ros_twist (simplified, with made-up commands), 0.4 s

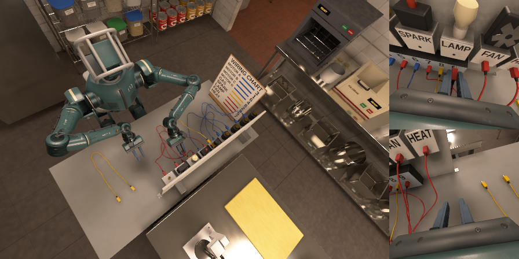R 463 -92 136, 73 1 -68, 1 -100 0, 24. L 586 121 171, 73 0 -68, 0 -100 0, 13. Base. Camera 768 -191 1267, -21 38 -90, 60 77 19

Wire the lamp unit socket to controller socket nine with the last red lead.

right_twist: {linear: {x: 0.000, y: 0.000, z: 0.000}, angular: {x: 0.00, y: 0.00, z: 0.00}}
right_gripper: {position: 0.024}
left_twist: {linear: {x: 0.025, y: 0.015, z: 0.010}, angular: {x: 0.00, y: 0.00, z: 0.00}}
left_gripper: {position: 0.000}
cmd_vel: {linear: {x: 0.000, y: 0.000}, angular: {z: 0.000}}
